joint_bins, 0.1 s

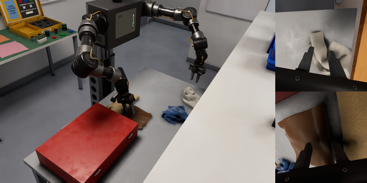R joints 80 51 -123 121 -40 -46 -128, 443 -315 30, 40 2 -91, -91 -4 -41, 44. L joints 95 11 -128 65 -58 20 46, 631 200 106, 0 1 -100, 98 -21 -1, 34. Torso joints 794. Base. Camera 1027 -1113 941, -45 66 -60, 80 60 7

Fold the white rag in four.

129 129 128 131 126 127 130 101 125 128 130 127 128 125 119 44 128 128 128 128
